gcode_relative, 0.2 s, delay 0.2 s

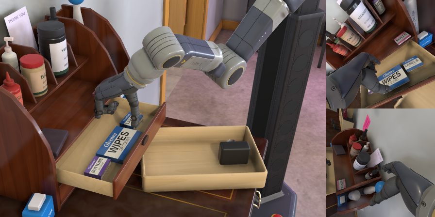R 589 -22 1175, 0 0 -100, 100 0 0, 96, tips 15 -12 123, 21 106 124, 4 106 125, -13 107 122, -28 104 102. L 596 240 938, 1 0 -100, -70 71 -1, 53, tips 15 0 124, 15 -93 126, 6 -44 74, -10 -40 66, -21 -39 59. Camera 898 1056 1528, -39 -74 -54, -90 44 4

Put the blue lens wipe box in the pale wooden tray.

T2 G91 G1 X-1.7 Y2.0 Z-20.2 A0.0 B0.0 C0.0 S52.1
